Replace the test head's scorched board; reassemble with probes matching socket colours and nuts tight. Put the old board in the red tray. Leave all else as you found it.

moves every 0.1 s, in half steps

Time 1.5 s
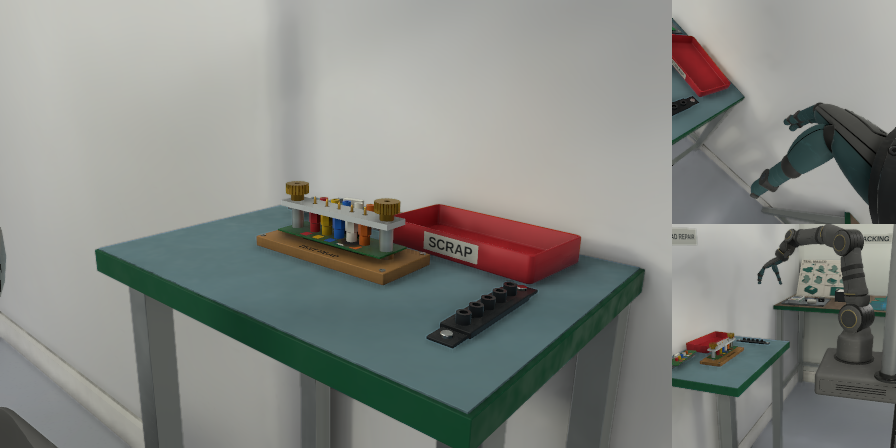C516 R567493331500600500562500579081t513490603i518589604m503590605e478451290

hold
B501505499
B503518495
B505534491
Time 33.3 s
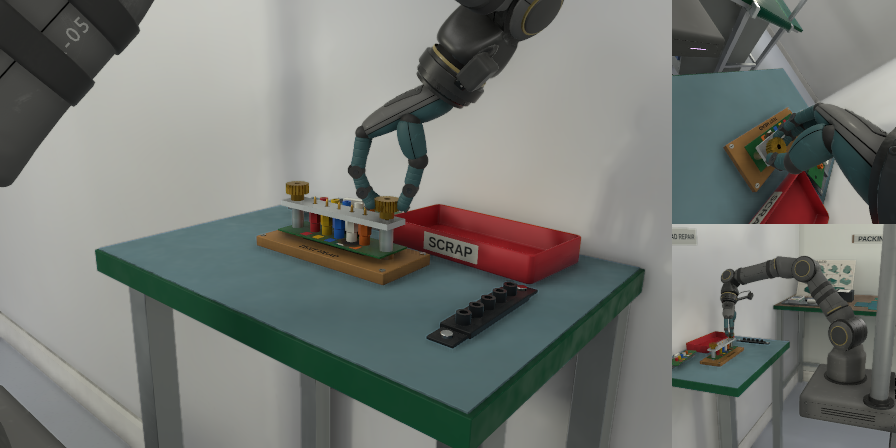C516 R514532390500600500410500544019t513523605i521554605m505554605e485474326

R500500500498518501500t500505499i499498499m500498499
R500500500500548500500t500499500i500501500m500501500
R500498500500582500500t500499500m500501500
R500498500500614500500t501498500i500502500m500501500
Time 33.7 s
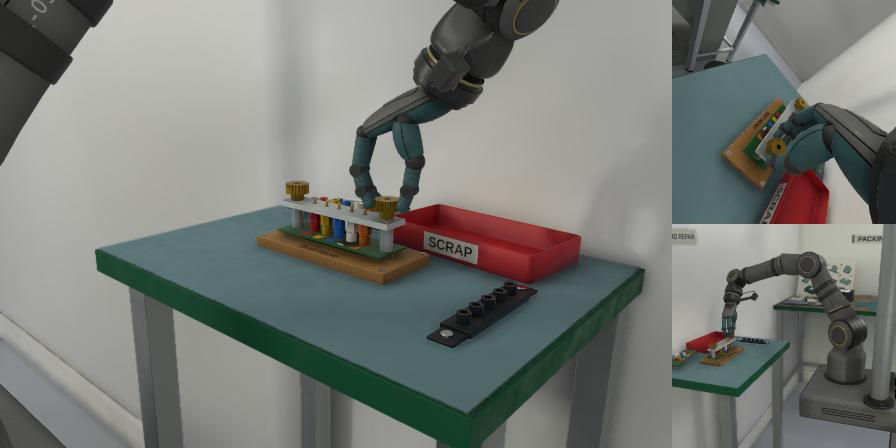C516 R514532390500600500428500569022t512521605i521556605m506556605e481470323

R502498499500632500500t501498500i500502500m500502500
R501500497500640500500t501496500i500505500m500505500
R501500497500640500500t500496500i500505500m500506500
R502500499502630499500m500504500
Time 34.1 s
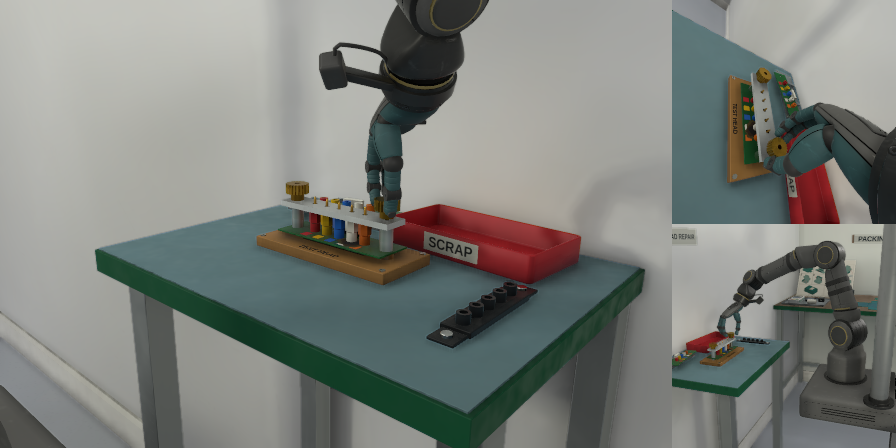C516 R514532390499600499500501600031t513517605i521561605m506561605e464461316

R502500499501620497500i499502500
R502498499499608498500
R501498502500600500500
R501498502502594499500
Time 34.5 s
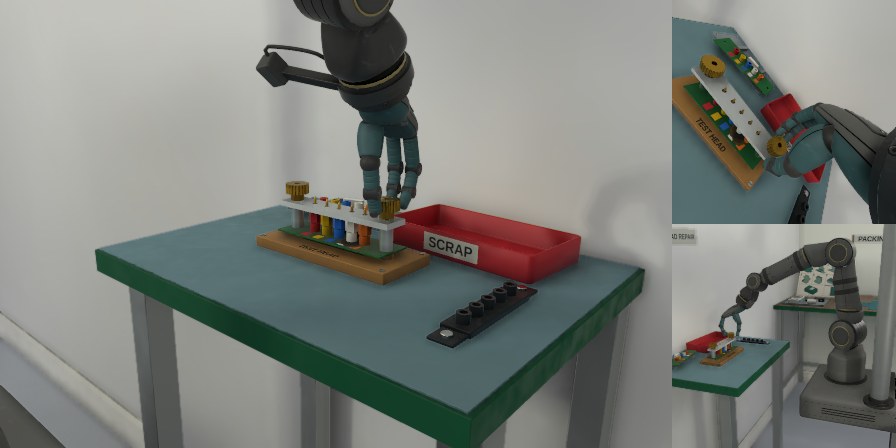C516 R514532390499600498553502585033t513516605i520562605m506562605e453458312

R501498502502592499500
R501498502501598497500
R504498503501604497500
R505496502501616497500
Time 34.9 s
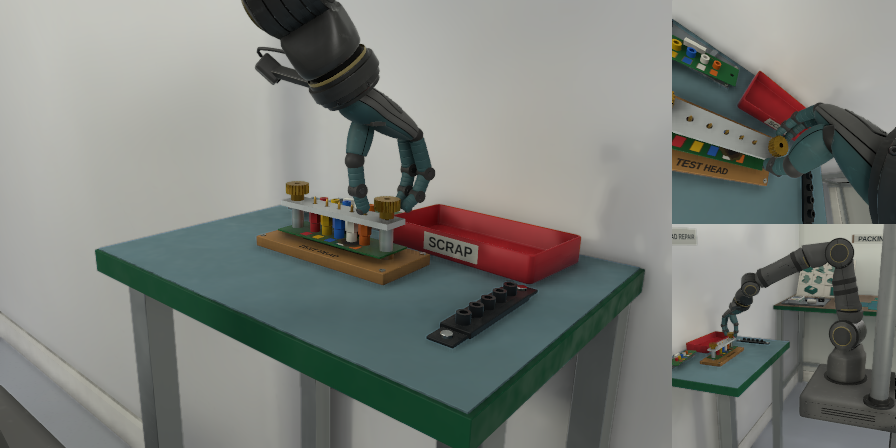C516 R513532390499600499593502537033t513516605i520562605m506562605e452458314

R507496501501628497500
R504496500501638497500
R504498500500642496500
R502500499499638498500
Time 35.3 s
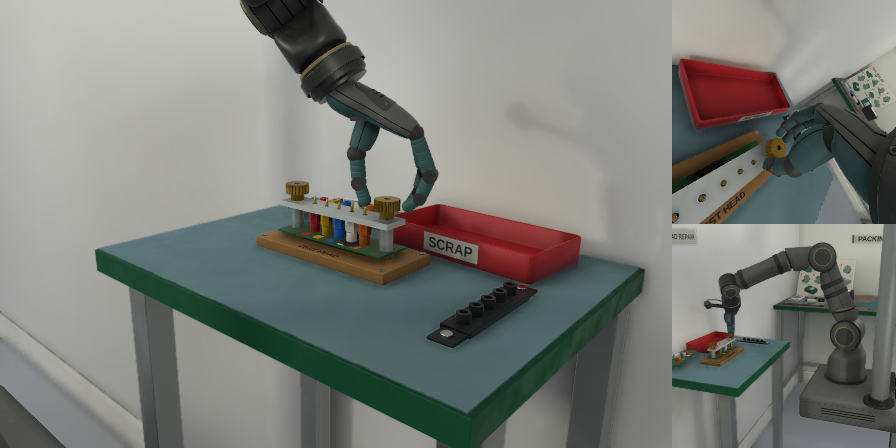C516 R514531390500600501592501460033t513516605i520562605m506562605e461462325

R502502499499632498500
R499500498497604499500
R499500498497562499500
hold
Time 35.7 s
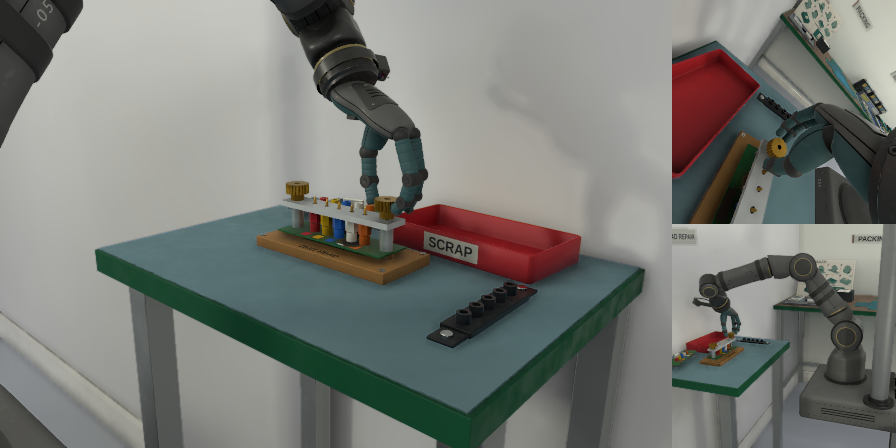C516 R514531390500600500557500418033t513516605i520562605m506562605e469470338

hold
hold
R502500499t500504500i500497500m500497500
Rt500506500i500495500m500495500
Rt500506500i500495500m500495500
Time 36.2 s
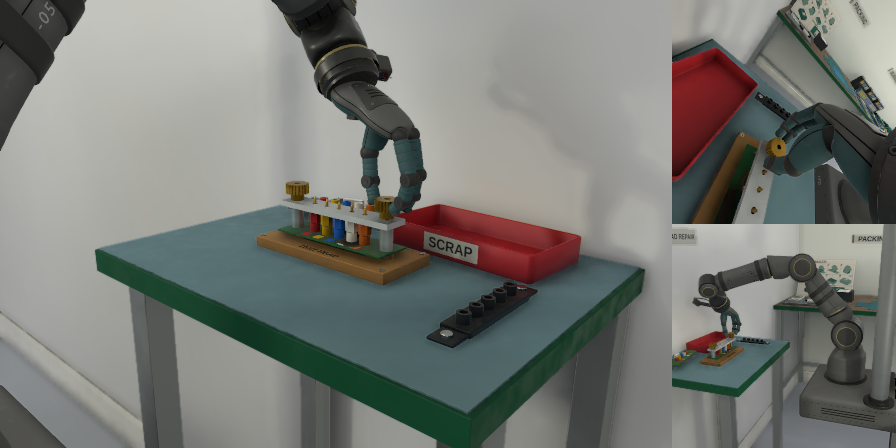C516 R514531390500600500556500417028t513519605i520559605m506559605e469471339

Rt500506500i500495500m500495500
Rt500505500i500495500m500495500
Rt500500499i500495500m500499500
Rt500504499i500499500m500498499
Rt500510497i499497499m500496498
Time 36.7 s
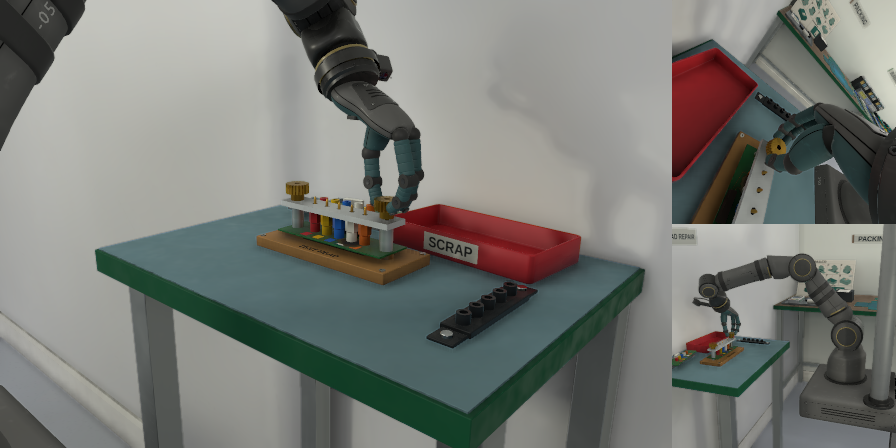C516 R514532390500600500556500417020t513523604i520555606m506556605e469471338

Rt501515496i499495498m499493497
Rt501515496i499494498
R502498499500494500500i499493498
R502498499500464500500
R502498499501426502500
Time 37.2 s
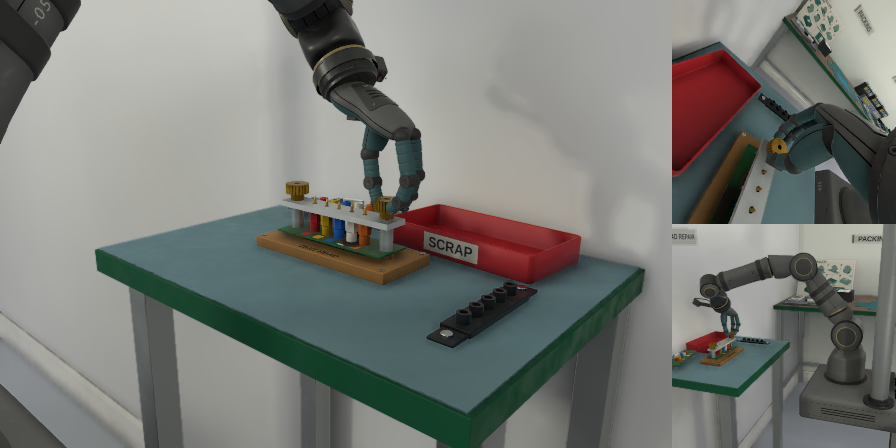C516 R514532390500600500564500424019t513523604i520554605m505555605e468470338

R501498497501396502500
R501498497500380500500
R502500499500374500500
R502500499500372500500
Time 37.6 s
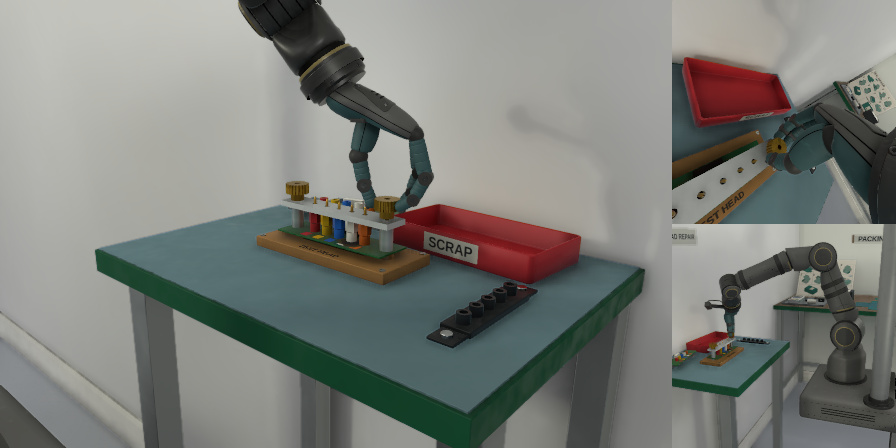C516 R514532390500600500598500482019t513523604i520554605m505555605e460462325

R501500497500372500500
R499500498501374502500
R499500498501386502500
R502500499503398501500
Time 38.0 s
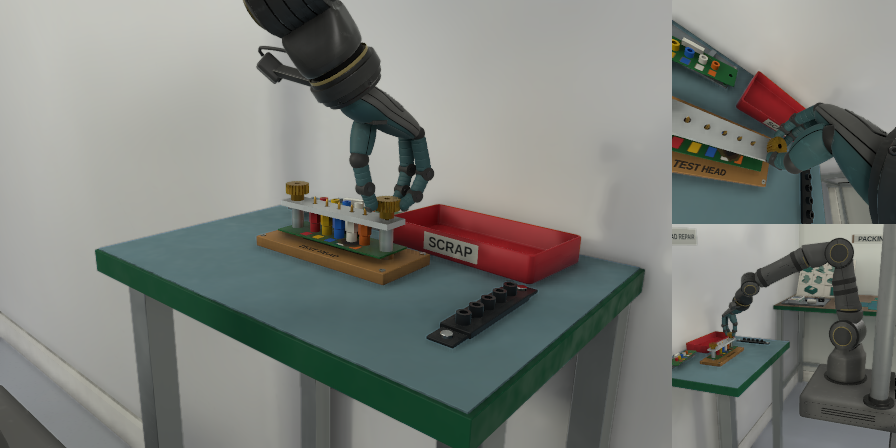C516 R514532390499600499586501551019t514524604i520555606m505555605e452458314

R502500499502408499500
R504500498502410499500t499512497m501493498
R503500501502410499500
R503500501503406501500
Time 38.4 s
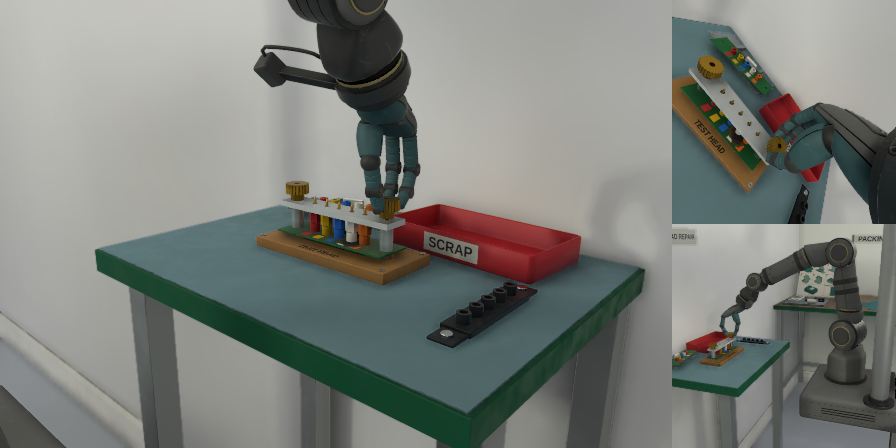C516 R514531390501600499549501587019t513524605i520555606m506556605e452458312

R503500501501394502500
R503500501502382504500
R501500502502374504500e592526528
R501500502502370504500
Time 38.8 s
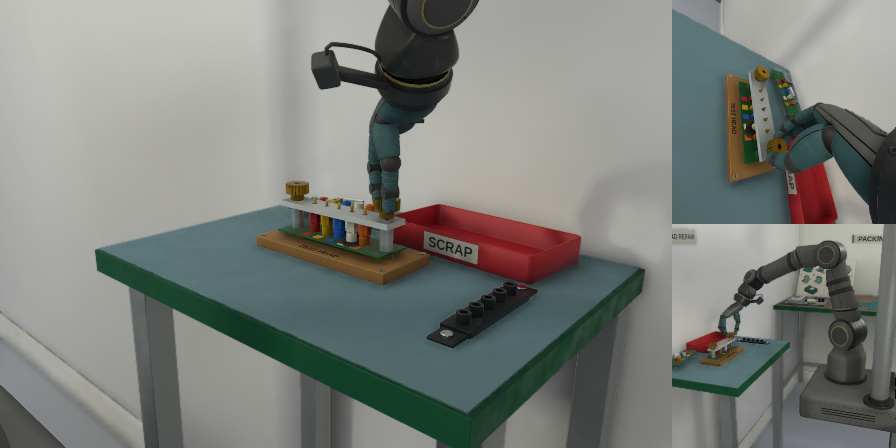C516 R514531390501600499484501599019t513524605i520555605m506556605e462460316

R501500502502370504500
R501500502502372504500
R503500501502376504500
R502500499501394502500
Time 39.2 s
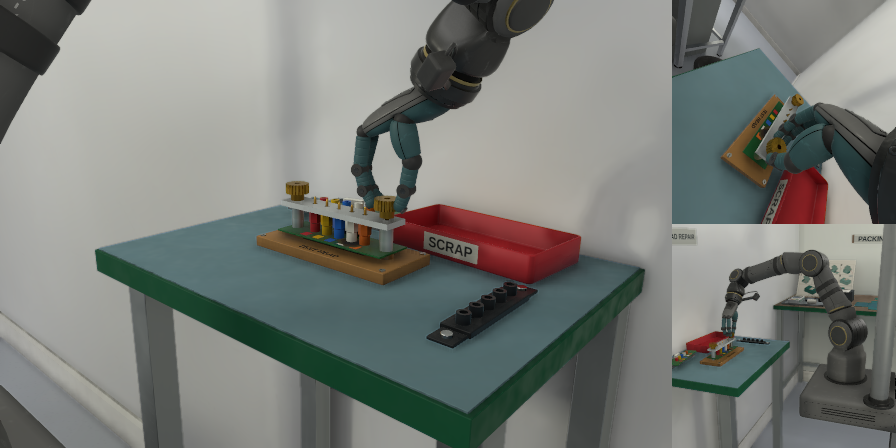C516 R514531390501600500422500563019t513523605i520555605m506555605e479468322

R502500499499432503500
hold
R500500500499490503500
hold
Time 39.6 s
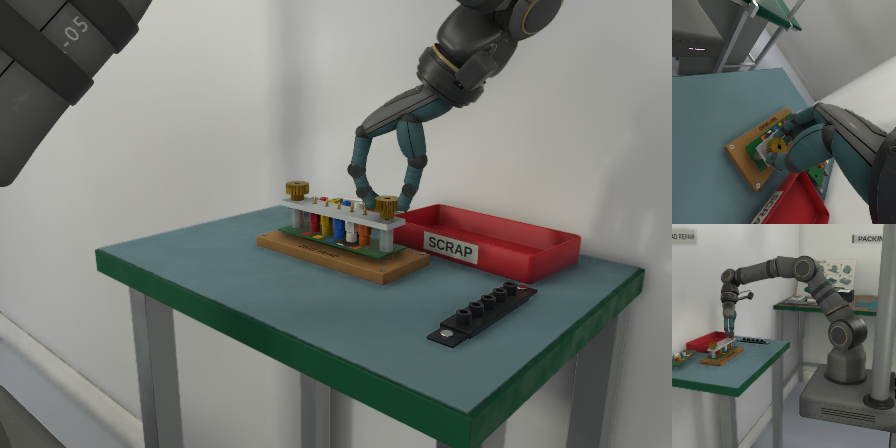C516 R514531390500600500410500545019t513523605i520555605m506555605e484474326

hold
R500500500500500500500
hold
R500500500500502500500t500509498i500496499m500496499
R503500501500508500500t500501500i500499500m500499500
R503498501500524500500t500499500i500501500m500501500
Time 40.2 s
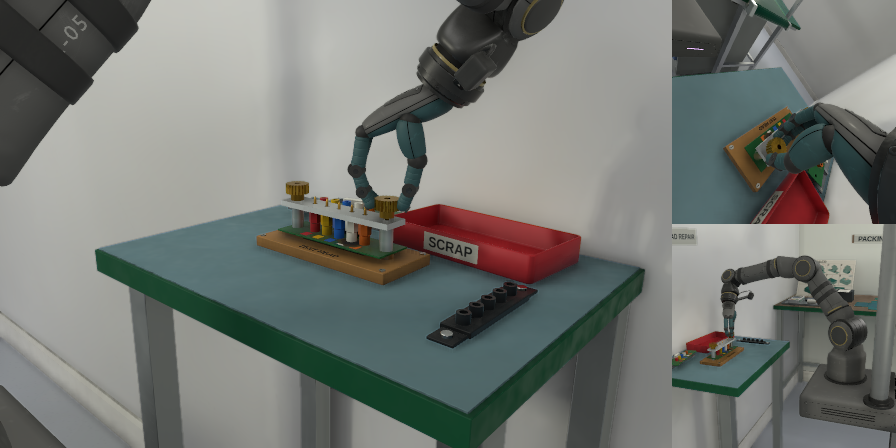C516 R514531390500600500412500547021t513522605i520555606m506556606e484473326

R500500500500558500500t500499500i500502500m500502500
R500500500500590500500t500498500i499502500m500502500
R500500500500614500500t500498500i499502500m500503500
R500498500500624500500t500494500i500506500m500505500
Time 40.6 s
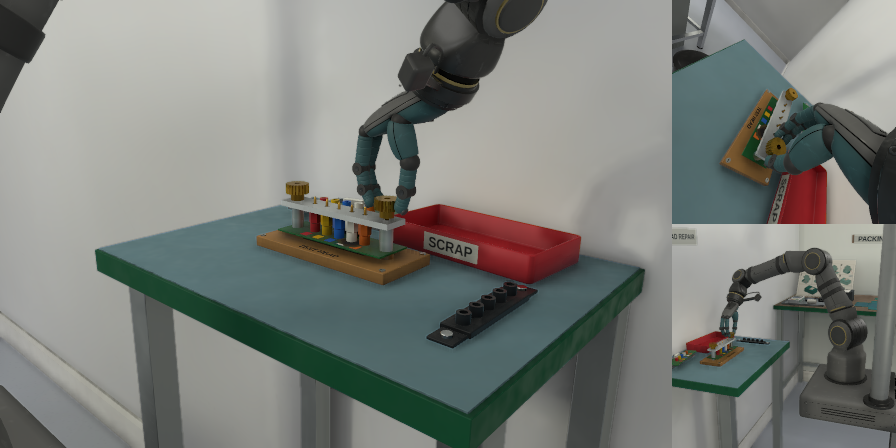C516 R514532390500600500446500584026t513520605i519558606m506559606e476467320

R502498499500628500500t500494499i500505500
R501498497500630500500t500497500
R501500497499630498500
R501500497499624498500t500501500
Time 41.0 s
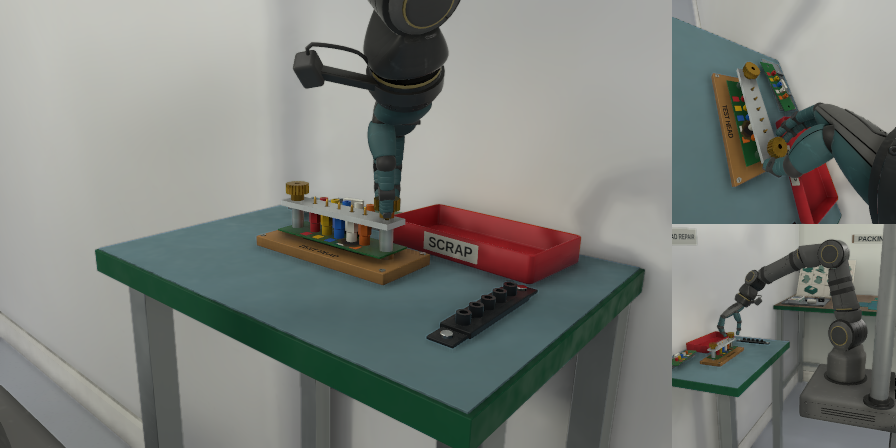C516 R514532390500600498519502598034t513516605i520562606m506562606e460459314

R502498499501612497500
R501498502502600499500
R502498504502594499500
R502498504502592499500
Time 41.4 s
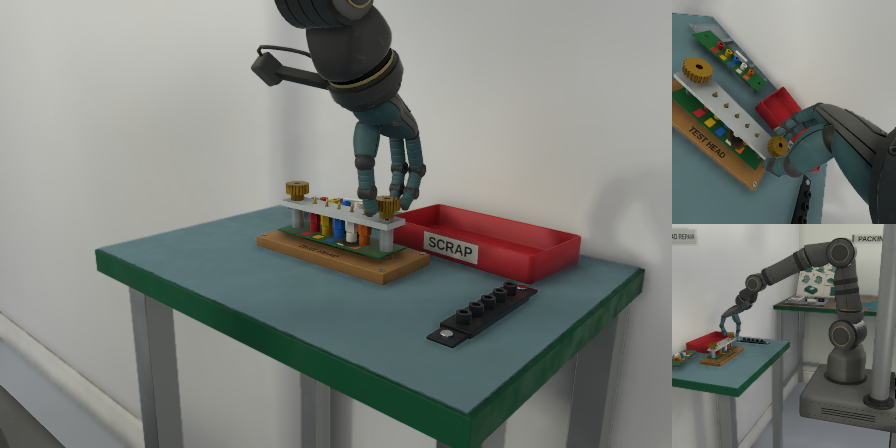C516 R514532390499600499565502576034t513516605i520562606m506562606e452458312

R504498503501592497500
R503496501501602497500
R505496502501614497500
R505496502501624497500
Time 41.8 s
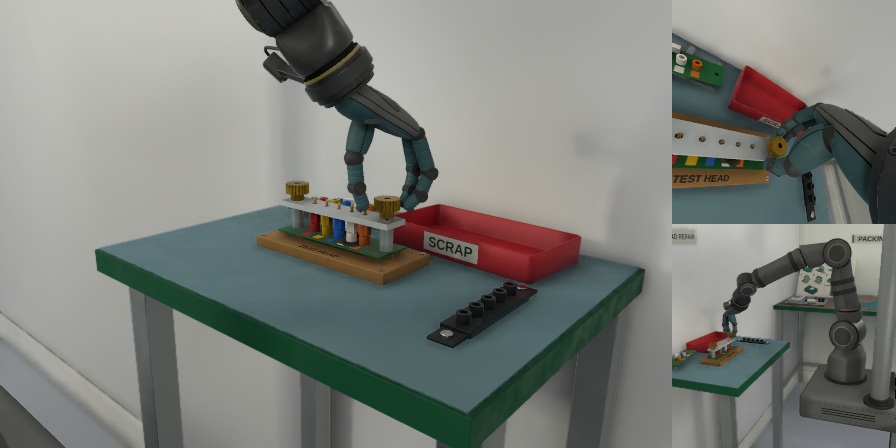C516 R514531390499600499598502519033t513516605i520562606m506562606e454458315

R505498502501630497500
R504498500501628497500
R502500499501624497500
R501500497499596498500
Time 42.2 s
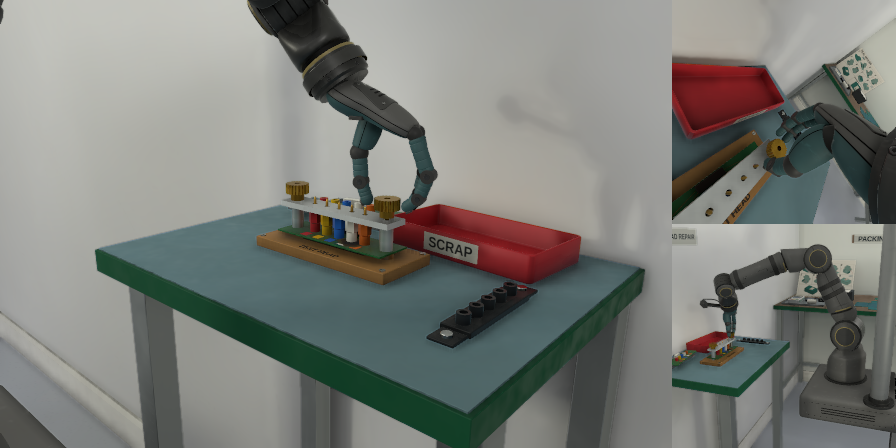C516 R514531390500600501586501449034t513516605i520562606m506562606e463464328

R499502498497558499500
R501500497
hold
R501500497500500500500
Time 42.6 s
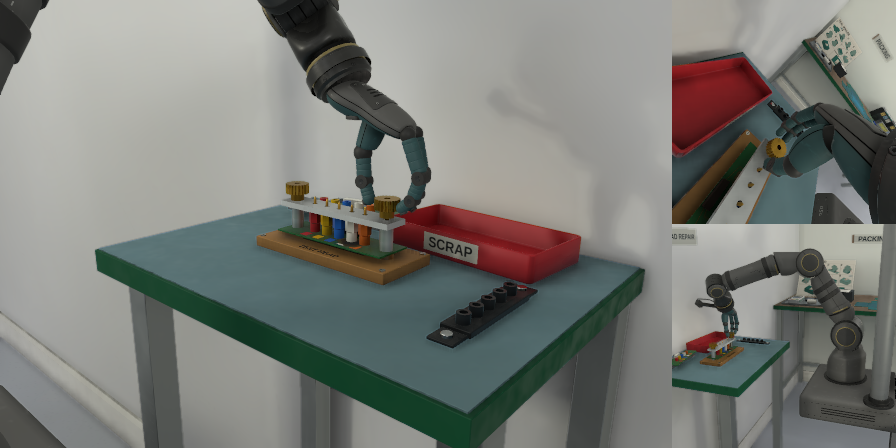C516 R514531390500600500576500435034t513516605i520562606m506562606e466467333

hold
hold
Rt500504500i500495500m500496500
Rt500506500i500494500m500494500
